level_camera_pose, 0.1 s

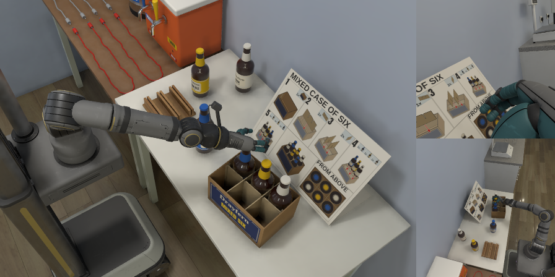R 146 945 727, 57 52 64, 74 0 -67, 44, tips 12 11 104, 18 68 105, 3 68 105. Base. Camera 1204, 0 80 61, 100 0 0
R537736432557552564574500433044t500500500i500500500m500500500 B500500500

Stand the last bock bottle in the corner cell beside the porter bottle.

R536737449548553570582500443044
